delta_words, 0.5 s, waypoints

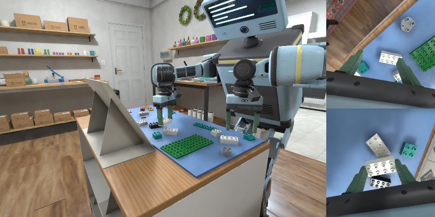R 5 238 724, 0 100 1, -62 1 -78, 62. L 279 222 565, 0 100 0, -94 0 34, 78. Base. Camera 304, -1 24 97, 100 2 0

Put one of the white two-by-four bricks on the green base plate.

R right 25 up 1 near 122 tipnear 1 cw 13 close 10 L right 0
